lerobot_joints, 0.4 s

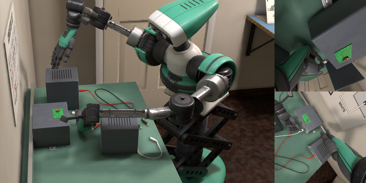R joints 142 45 -90 84 -78 106 -134, 550 -212 1025, -42 4 -91, 90 -10 -42, 30, tips 55 104 74, 27 143 97, 5 153 102, -18 145 97, -40 123 85. L joints 106 18 -87 54 134 -75 102, 635 -76 841, -30 -95 -5, -2 -5 100, 0, tips 17 -38 123, 17 -55 125, 6 -45 63, -10 -43 56, -22 -42 50. Torso joints 89. Base. Camera 1312 1096 1710, -57 -66 -49, -78 63 5
{"right_j1.pos": 142.4, "right_j2.pos": 45.1, "right_j3.pos": -89.9, "right_j4.pos": 83.8, "right_j5.pos": -78.3, "right_j6.pos": 106.3, "right_j7.pos": -134.0, "right_grip.pos": 31, "right_thumb_x.pos": 55.5, "right_thumb_y.pos": 103.7, "right_thumb_z.pos": 74.2, "right_index_x.pos": 26.8, "right_index_y.pos": 143.4, "right_index_z.pos": 96.9, "right_middle_x.pos": 4.7, "right_middle_y.pos": 153.0, "right_middle_z.pos": 102.2, "right_ring_x.pos": -17.8, "right_ring_y.pos": 145.1, "right_ring_z.pos": 97.3, "right_little_x.pos": -39.9, "right_little_y.pos": 122.9, "right_little_z.pos": 85.1, "left_j1.pos": 106.4, "left_j2.pos": 17.6, "left_j3.pos": -86.8, "left_j4.pos": 54.4, "left_j5.pos": 134.1, "left_j6.pos": -74.8, "left_j7.pos": 101.9, "left_grip.pos": 0, "left_thumb_x.pos": 17.0, "left_thumb_y.pos": -37.7, "left_thumb_z.pos": 123.4, "left_index_x.pos": 16.6, "left_index_y.pos": -55.1, "left_index_z.pos": 125.4, "left_middle_x.pos": 6.4, "left_middle_y.pos": -44.9, "left_middle_z.pos": 62.7, "left_ring_x.pos": -10.1, "left_ring_y.pos": -43.0, "left_ring_z.pos": 55.7, "left_little_x.pos": -22.1, "left_little_y.pos": -42.0, "left_little_z.pos": 50.5, "t1.pos": 89.5, "forward.pos": 0.0, "left.pos": 0.0, "turn_left.pos": 0.0}

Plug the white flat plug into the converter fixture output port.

{"right_j1.pos": 142.3, "right_j2.pos": 45.1, "right_j3.pos": -89.9, "right_j4.pos": 83.8, "right_j5.pos": -78.3, "right_j6.pos": 106.3, "right_j7.pos": -134.0, "right_grip.pos": 31, "right_thumb_x.pos": 56.0, "right_thumb_y.pos": 103.7, "right_thumb_z.pos": 74.7, "right_index_x.pos": 26.7, "right_index_y.pos": 143.2, "right_index_z.pos": 97.0, "right_middle_x.pos": 4.8, "right_middle_y.pos": 152.4, "right_middle_z.pos": 102.9, "right_ring_x.pos": -17.3, "right_ring_y.pos": 144.3, "right_ring_z.pos": 98.2, "right_little_x.pos": -40.0, "right_little_y.pos": 122.9, "right_little_z.pos": 85.1, "left_j1.pos": 105.8, "left_j2.pos": 17.5, "left_j3.pos": -86.8, "left_j4.pos": 54.7, "left_j5.pos": 133.5, "left_j6.pos": -73.7, "left_j7.pos": 101.4, "left_grip.pos": 0, "left_thumb_x.pos": 19.0, "left_thumb_y.pos": -63.7, "left_thumb_z.pos": 111.4, "left_index_x.pos": 21.1, "left_index_y.pos": -29.1, "left_index_z.pos": 112.3, "left_middle_x.pos": 6.3, "left_middle_y.pos": -45.0, "left_middle_z.pos": 63.2, "left_ring_x.pos": -10.4, "left_ring_y.pos": -42.3, "left_ring_z.pos": 56.0, "left_little_x.pos": -21.6, "left_little_y.pos": -41.6, "left_little_z.pos": 50.8, "t1.pos": 89.5, "forward.pos": 0.0, "left.pos": 0.0, "turn_left.pos": 0.0}
